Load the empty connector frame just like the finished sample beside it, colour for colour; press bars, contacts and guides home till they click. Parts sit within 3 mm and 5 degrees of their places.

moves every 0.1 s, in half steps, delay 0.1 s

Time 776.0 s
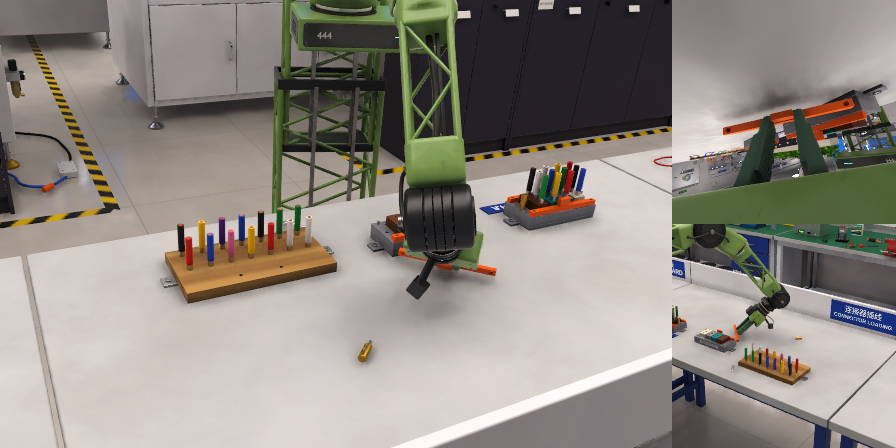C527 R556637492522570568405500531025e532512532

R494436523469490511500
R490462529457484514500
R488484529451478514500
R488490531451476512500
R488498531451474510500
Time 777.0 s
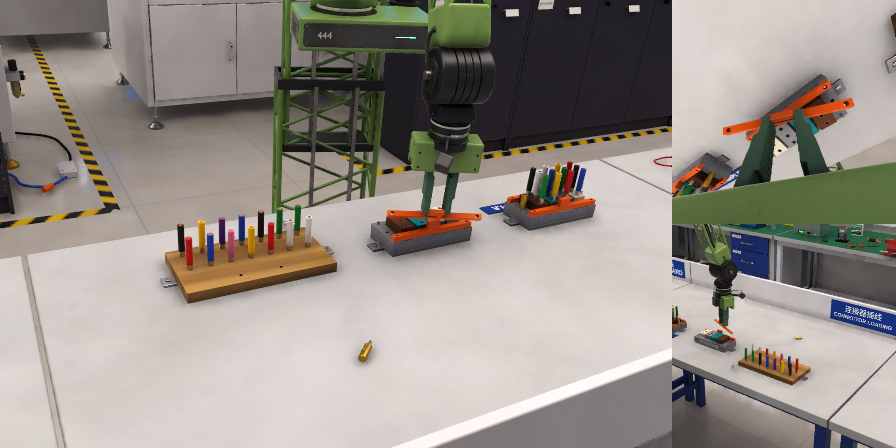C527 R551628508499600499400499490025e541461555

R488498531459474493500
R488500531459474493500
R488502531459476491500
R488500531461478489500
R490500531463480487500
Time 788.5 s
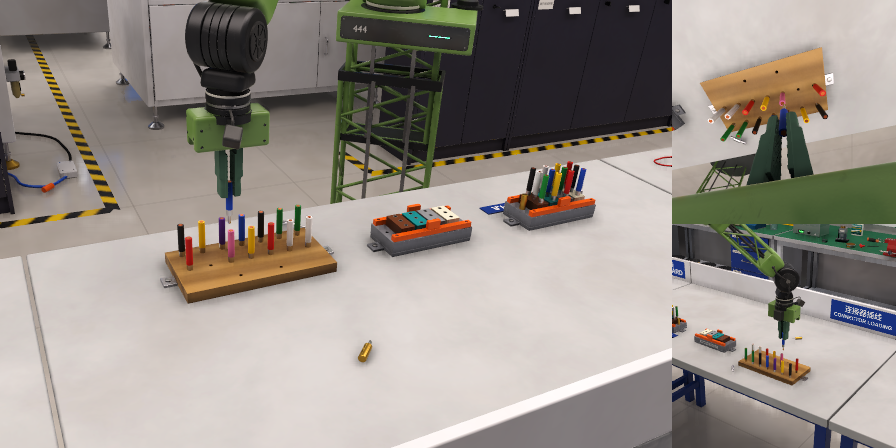C527 R470613482500600500411500454009e497478569

R620500548
R620498550
R620500548
R620500546
R620500548
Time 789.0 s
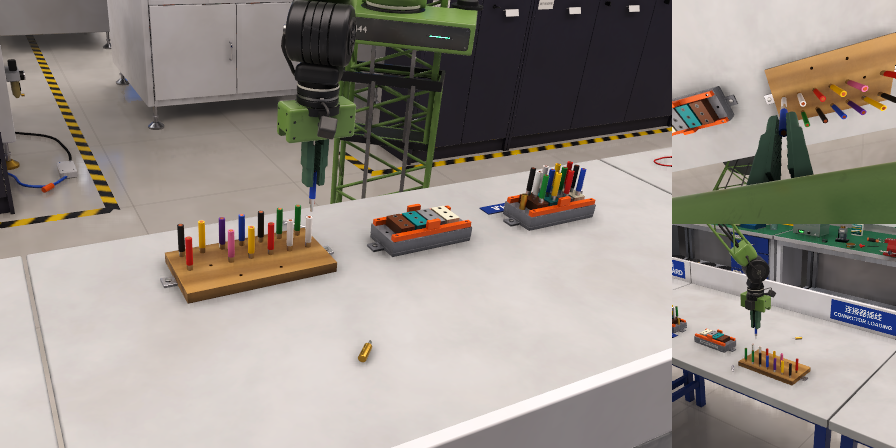C527 R502613496500600499411499454009e516464572

R620498548
R620500548
R620500548
R620502548
R616510547
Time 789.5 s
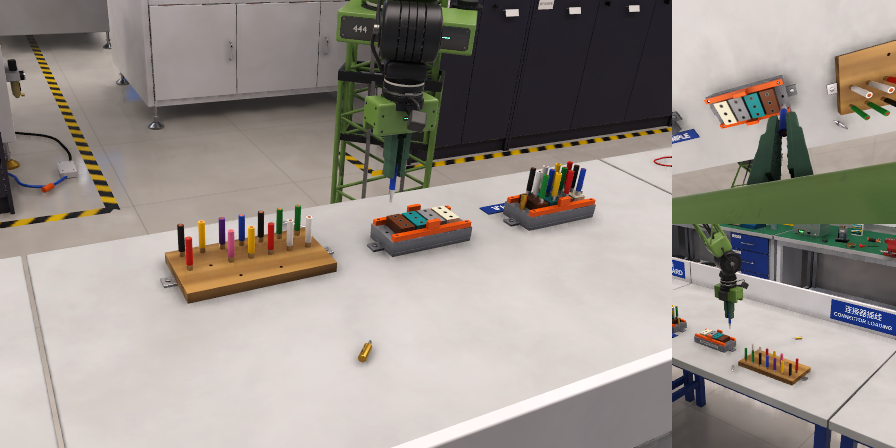C527 R535613509500600500411499454009e538455575

R606518542
R581532532
R554544522
R527540510
R510524505
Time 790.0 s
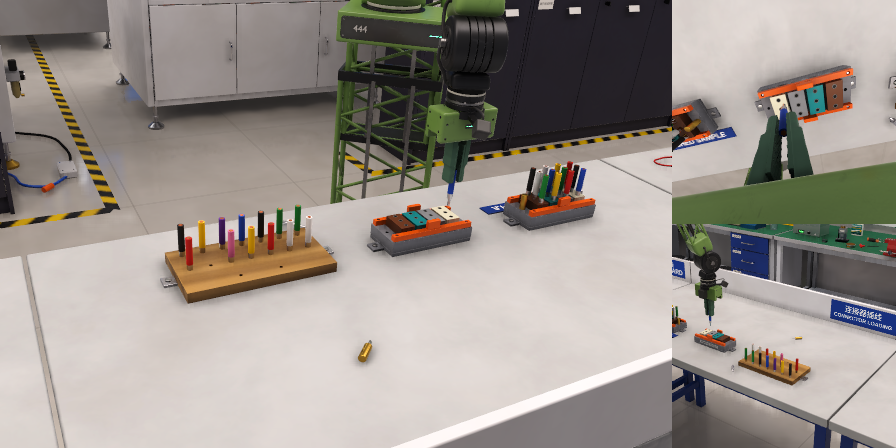C527 R560620519500600500411500454009e555455575

hold
hold
hold
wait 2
R500502498
R500504498
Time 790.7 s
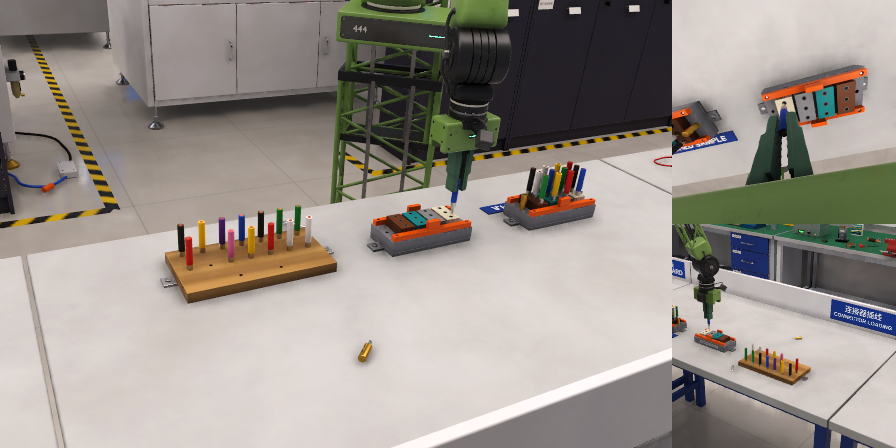C527 R561623520500600500411500454009e556458574

R498506500
R498508500
R500510500
R502512500
R500512500
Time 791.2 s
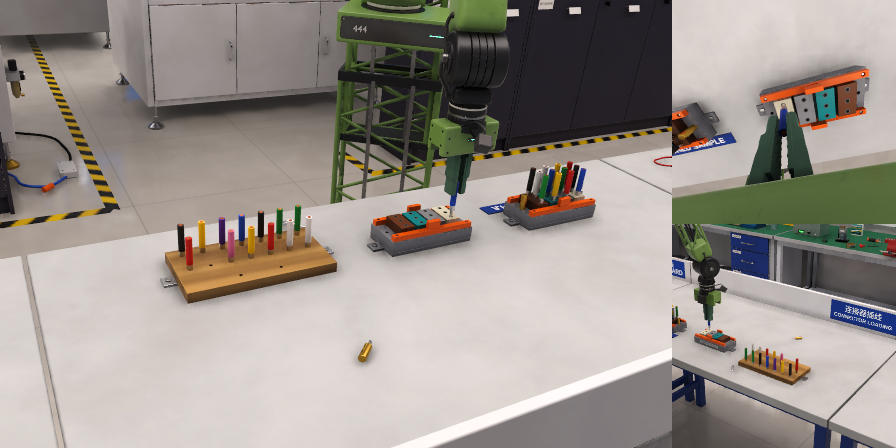C527 R561625520500600500411500454009e556459573

R500514500
R500516500
R500516500
R500518500
R500522500
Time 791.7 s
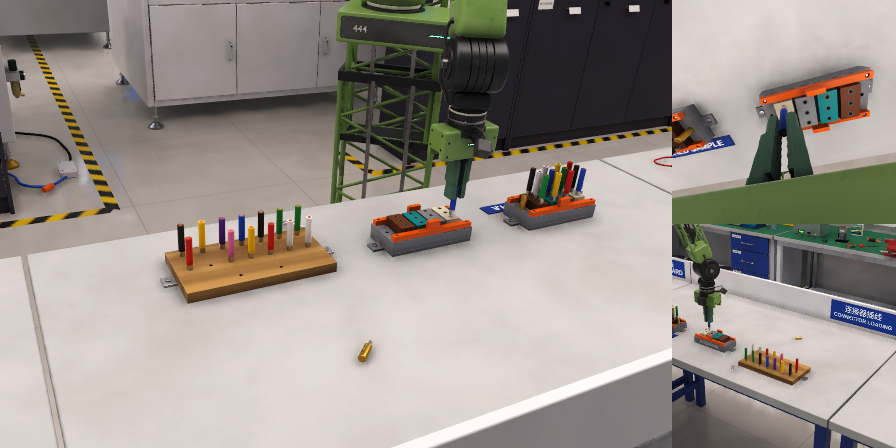C527 R561627520500600500411500454009e556461572

R500522500
hold
hold
R500508500
R500502500500500500510
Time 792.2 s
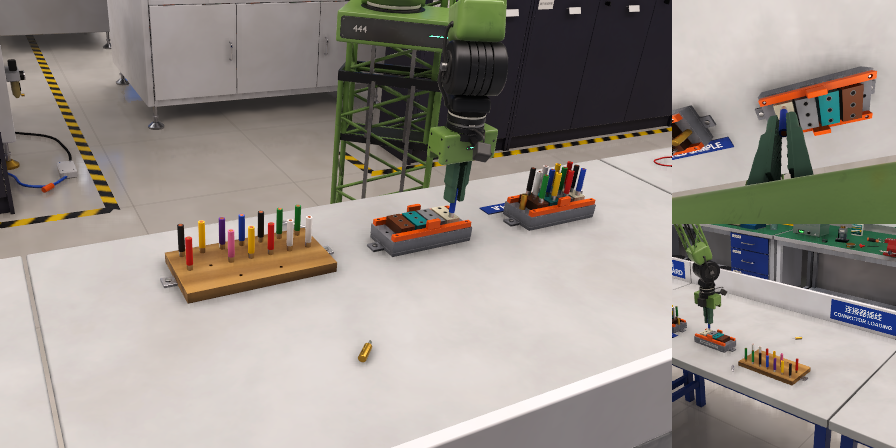C527 R561628520500600500411500454009e556462571

hold
R500500500
hold
R500496500
R500488500
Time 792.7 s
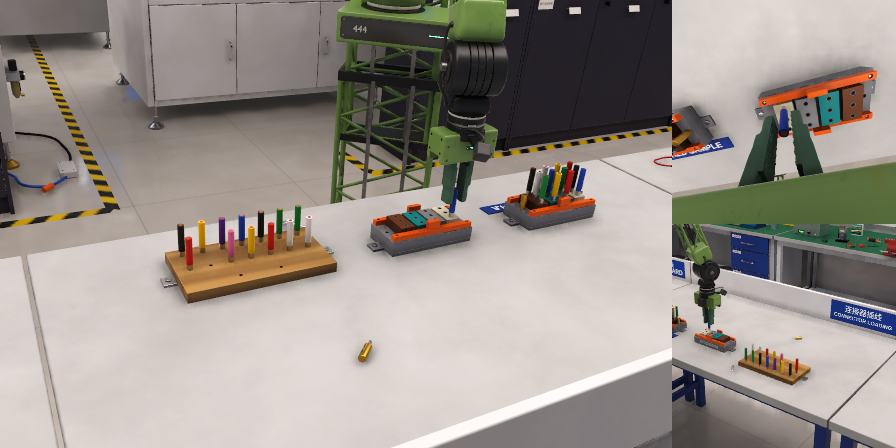C527 R561628520500600500411500454019e556461571

R498474500
R490460499
R478458496500500500503
R451472488
R422490482
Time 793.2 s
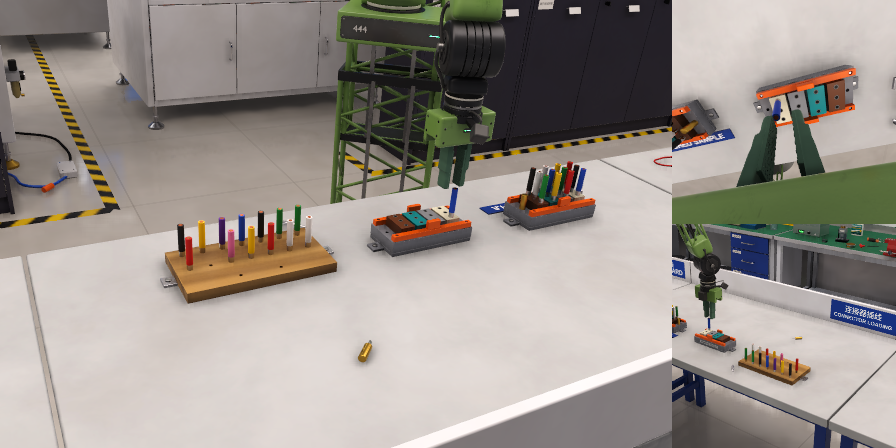C527 R557620519500600499411500454022e554456575

R396500476
R383500473
R379500474
R377500472
R377500472
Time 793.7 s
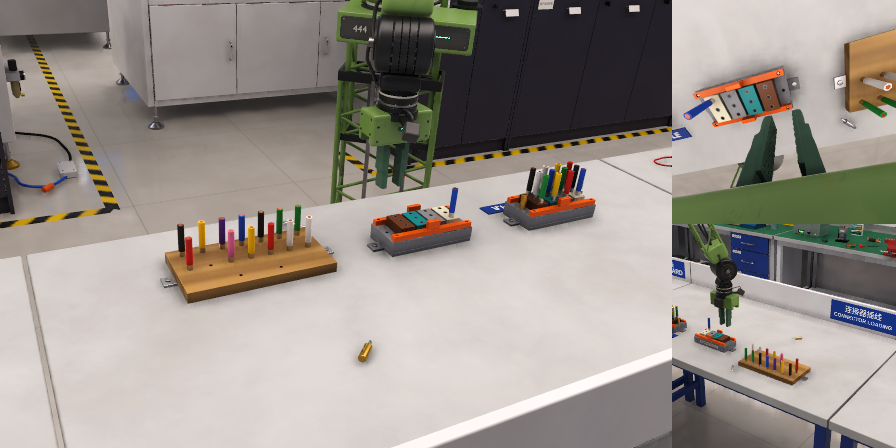C527 R528619512500600500411500454022e534458573

R377500472
R377500472
R379502472
R383504473
R394510475
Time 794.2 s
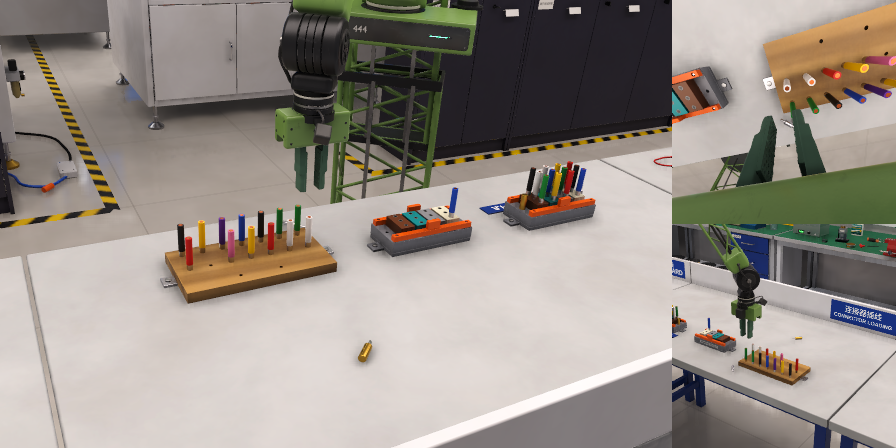C527 R494619504500600500411500454022e512464573

R418528481
R445548486
R471560494
R490560499
R500544500
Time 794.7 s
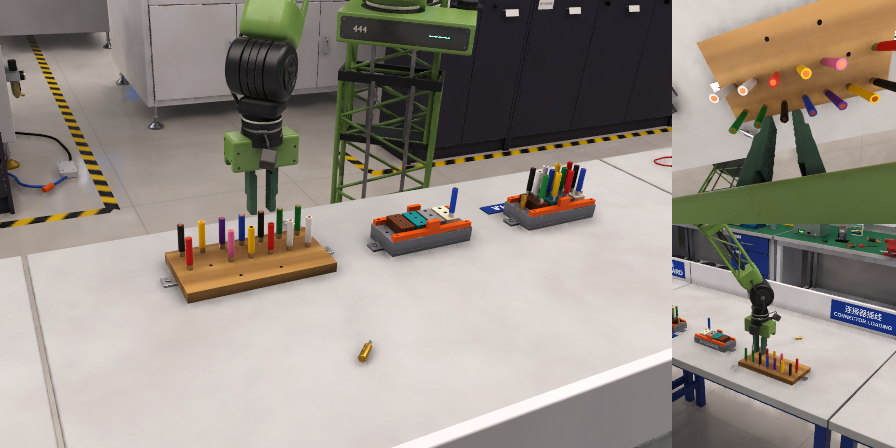C527 R477632500500600500411500454022e498478569

R502524498500500502478
R500508500
R500504500500500500500
hold
hold
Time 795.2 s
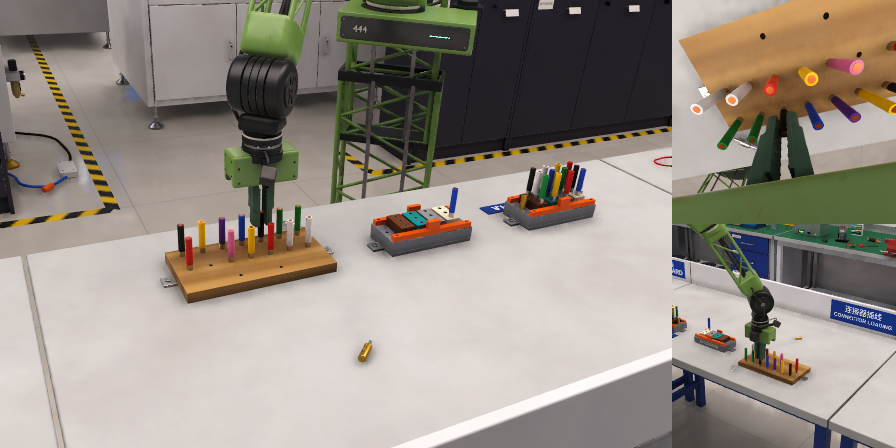C527 R477635500500600500411500454009e498480568

hold
hold
hold
R500484500
R500462500
R502428500
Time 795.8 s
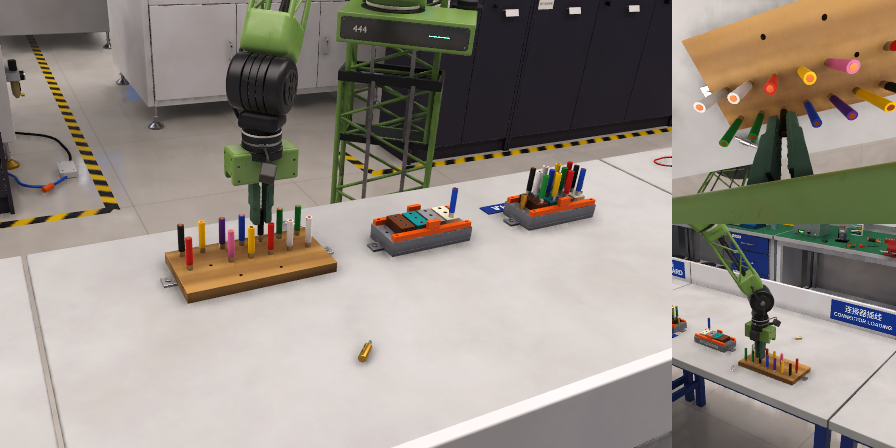C527 R477632500500600500411500454009e498478569

R506408502
R523422506
R543454513
R578484522
R607494531
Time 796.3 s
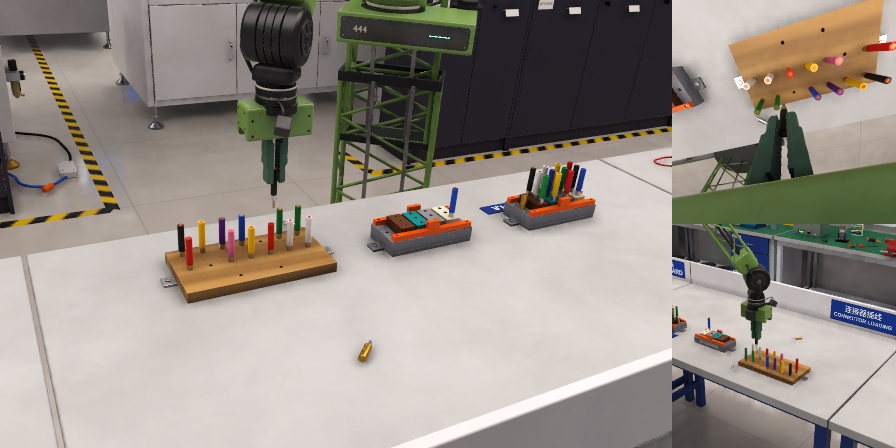C527 R487616503500600500411500454009e506463575

R623498534
R629500536
R631502537
R631500537
R629500538
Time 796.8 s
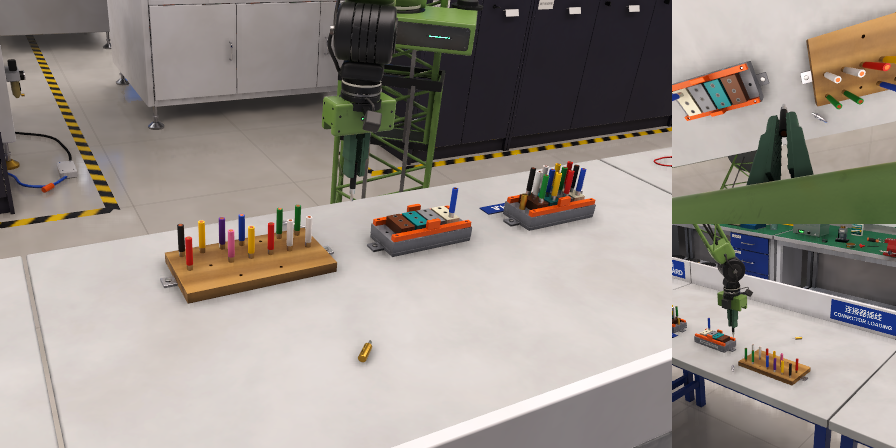C527 R519615512499600500411499454009e524456575

R629500538
R627504536
R619510534
R592524525
R564536517
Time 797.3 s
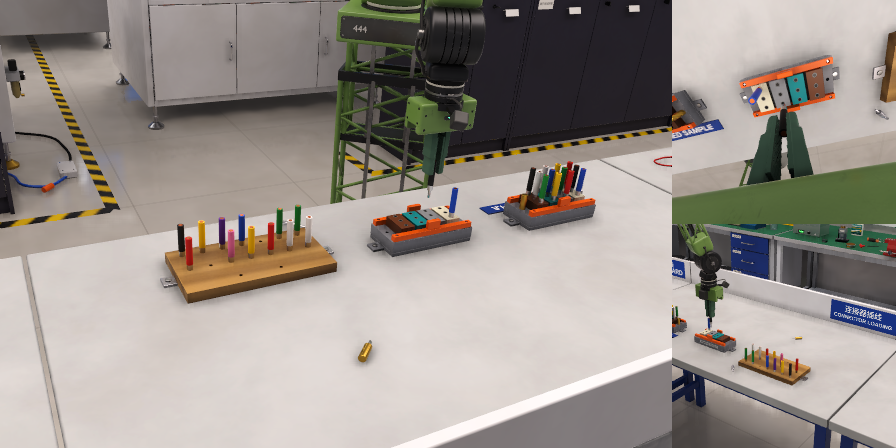C527 R555618523499600500411499454009e552453577

R533534509
R512522503
R502510502
hold
hold
